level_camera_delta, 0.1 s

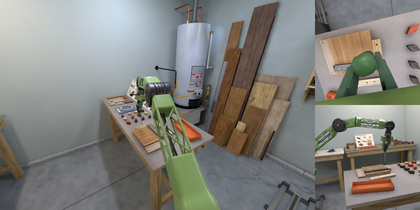R -162 457 994, -13 96 -24, -60 12 79, 33. Base. Camera 670, 0 38 92, 100 0 0

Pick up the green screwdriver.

R500514504503494514468 B500500500
